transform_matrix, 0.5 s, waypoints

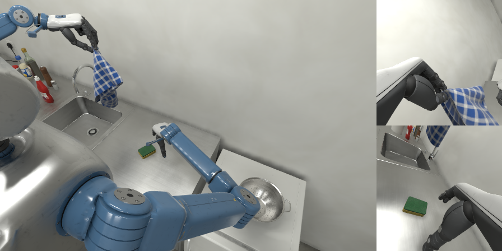R 634 36 175, 5 9 -99, 66 75 10, 136, tips 21 -16 175, 34 148 177, 9 149 178, -14 57 94, -30 56 85. L 667 390 673, 38 -33 -87, -67 55 -50, 1, tips 24 -46 177, 35 -69 178, 11 -67 177, -15 -61 80, -31 -60 72. Camera -10 -437 1149, 63 29 -72, 45 -89 3
right matrix: -0.751 0.658 0.050 0.634 0.660 0.746 0.089 0.036 0.021 0.100 -0.995 0.175; gripper: 0.136; thumb: 0.021 -0.016 0.175; index: 0.034 0.148 0.177; middle: 0.009 0.149 0.178; ring: -0.014 0.057 0.094; little: -0.030 0.056 0.085
left matrix: -0.642 -0.669 0.376 0.667 -0.767 0.552 -0.328 0.390 0.012 -0.499 -0.867 0.673; gripper: 0.001; thumb: 0.024 -0.046 0.177; index: 0.035 -0.069 0.178; middle: 0.011 -0.067 0.177; ring: -0.015 -0.061 0.080; little: -0.031 -0.060 0.072

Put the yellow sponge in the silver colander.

right matrix: -0.913 0.406 0.025 0.608 0.407 0.912 0.058 0.114 0.001 0.063 -0.998 0.196; thumb: 0.021 -0.015 0.175; index: 0.034 0.149 0.177; middle: 0.008 0.149 0.178; little: -0.029 0.055 0.085
left matrix: -0.643 -0.667 0.376 0.667 -0.766 0.553 -0.329 0.389 0.011 -0.499 -0.866 0.673; gripper: 0.000; thumb: 0.025 -0.080 0.164; index: 0.029 -0.054 0.171; middle: 0.007 -0.054 0.169; ring: -0.015 -0.061 0.079; little: -0.030 -0.059 0.073
